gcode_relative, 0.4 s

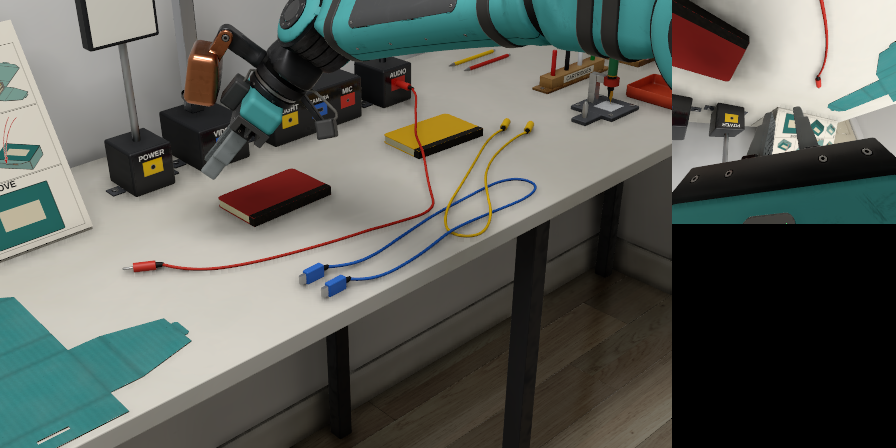R 805 132 111, 38 52 -76, -81 58 0, 27. Camera -158 626 600, 72 -51 -48, -59 -80 -3

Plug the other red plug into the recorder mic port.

G91 G1 X-16.1 Y56.3 Z-14.8 A-0.1 B0.4 C5.7 S26.7
